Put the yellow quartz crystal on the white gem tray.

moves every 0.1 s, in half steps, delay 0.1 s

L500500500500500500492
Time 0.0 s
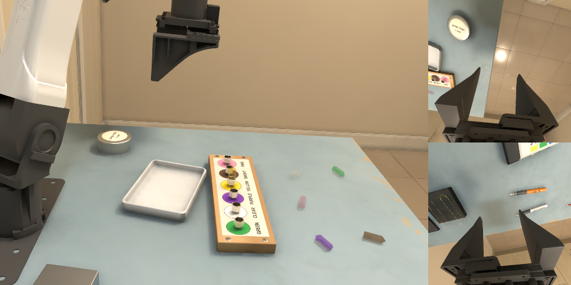C525 R543551211497600501494499600075 L478556439500600501494499600075

L506500487
L517500470500500500492
L531500444
L546496422500500500491
L557494405
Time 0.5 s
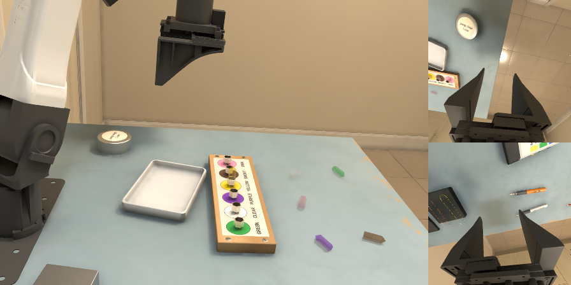C525 R543551211497600501494499600075 L482556432499600500494500600050

L558494399503500499492
L557498394
L558500393501500498492
L558504393
L557506394501498498492
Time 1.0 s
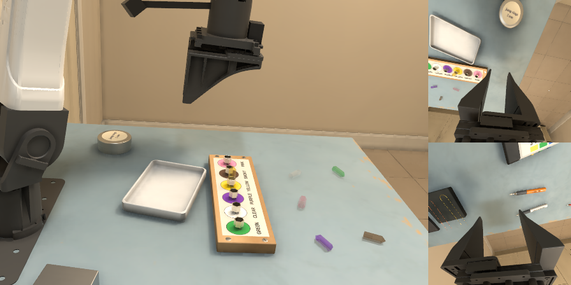C525 R544551211497600501494499600075 L496556408500600500495500600034

L556512394
L556514394
L550520404
L543526419
L530530443
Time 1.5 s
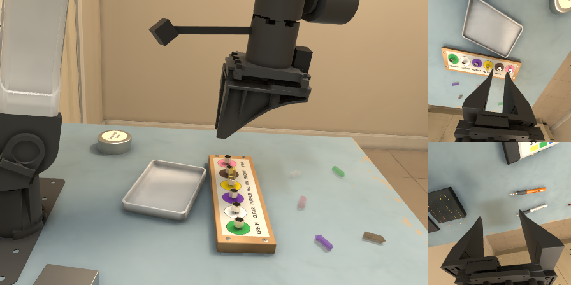C525 R544551211497600501494499600075 L509560384501600500494500600026

L516532466
L505526485
L499518493
hold
hold
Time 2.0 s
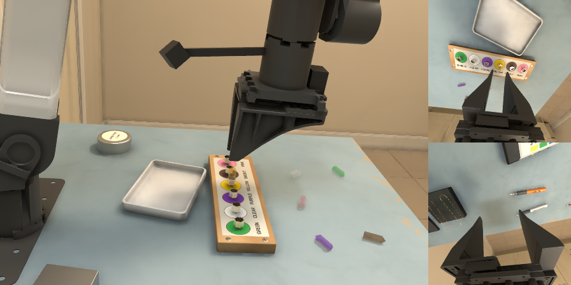C525 R543551211497600501494499600075 L512563379502600500494500600026

L497512496
L501524498
L503536499
L503540499
L501536498
L499528497
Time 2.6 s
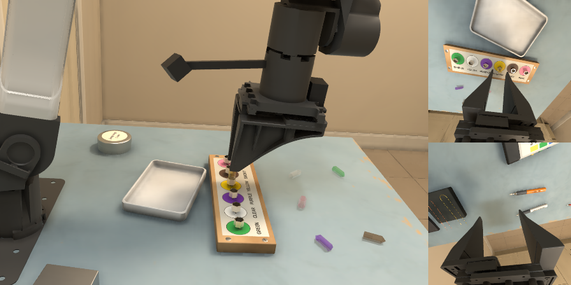C525 R544551211497600501494499600075 L513568379501600500494500600026

L497522496
hold
hold
hold
L499508497499498502481
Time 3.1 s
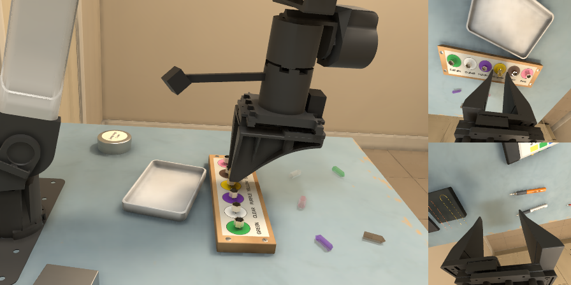C525 R544551211497600501494499600075 L513571379501600500494500600026

hold
hold
L497508496
L499504497
L503490499501500498497
L506472501502500496500
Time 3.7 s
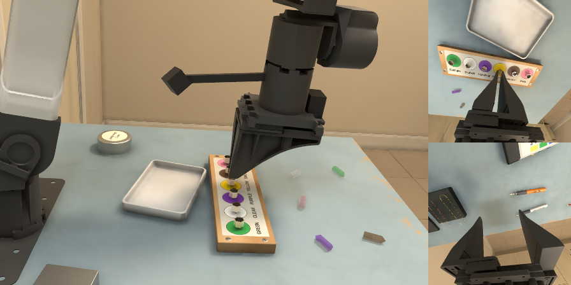C525 R544551211497600501494499600075 L513571379501600500494500600007

L508458502
L509452500
L509460500
hold
hold
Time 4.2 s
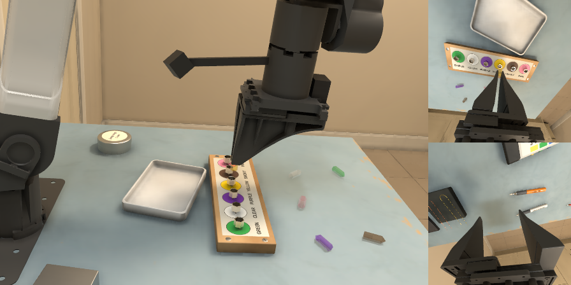C525 R544551211497600501494499600075 L513565379502600500494500600007

L504490500
L500490500
L484486497
L461486494501500498500
L432494489
L412508489499500502500
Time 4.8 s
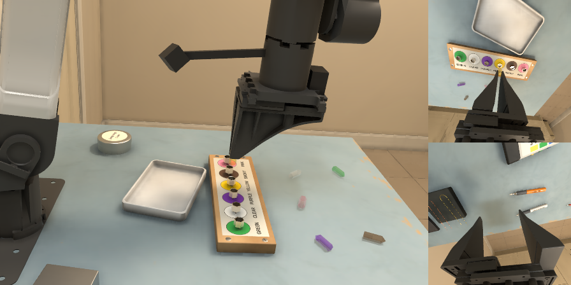C525 R544551211497600501494499600075 L511563379503600501493499600007

L411528491
L428544492499500502500
L453550495
L474546499500500500500
L487536500
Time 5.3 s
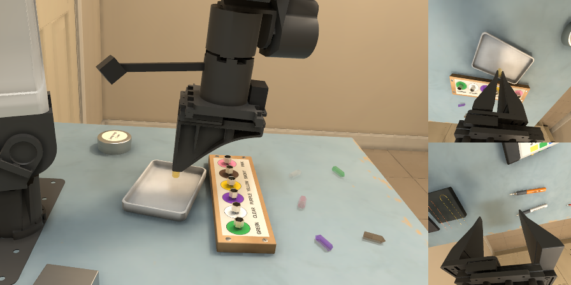C525 R544551211497600501494499600075 L494569377501600500493500600007

L493528501
L496522500
L496518500
L496516500
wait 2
L496516500499500502517
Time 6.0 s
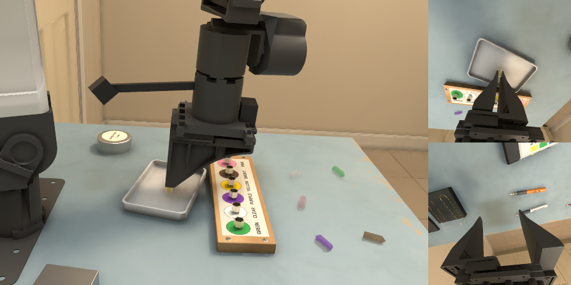C525 R544551211497600501494499600075 L493574377502600501493500600007

hold
hold
hold
L496500500499500502510
L496478500
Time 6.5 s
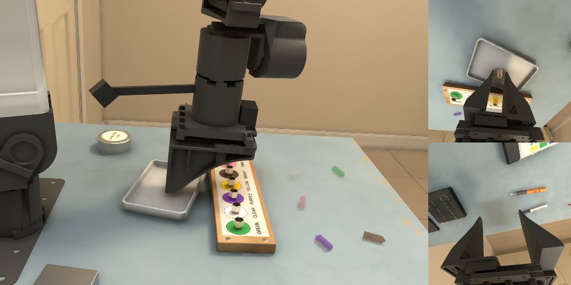C525 R544551211497600501494499600075 L493575377501600500493500600033

L496450498499502502521
L504422502
L508410506503500495520
L506410505
L503424504
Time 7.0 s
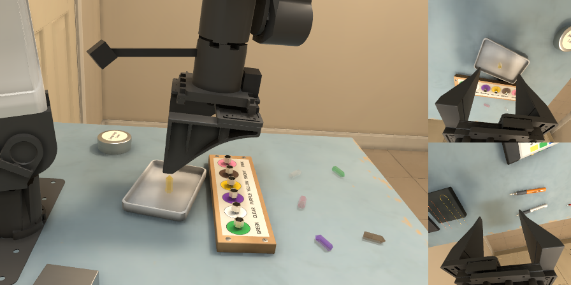C525 R544551211497600501494499600075 L492562376500600500493500600074

L501442503
L499462502
L501478503
hold
hold
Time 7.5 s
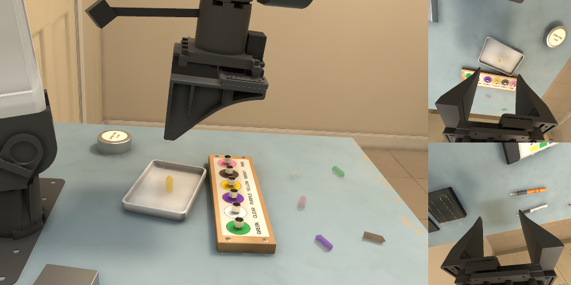C525 R544551211497600501494499600075 L492553376499600500493500600074

hold
hold
hold
hold
hold
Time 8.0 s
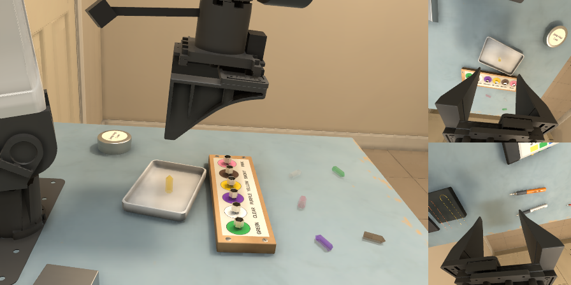C525 R544551211497600501494499600075 L492553376500600500493500600074

hold
hold
hold
hold
hold
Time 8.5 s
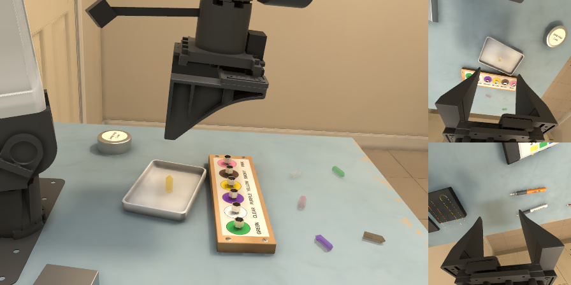C525 R544551211497600501494499600075 L492553376500600500493500600074

done
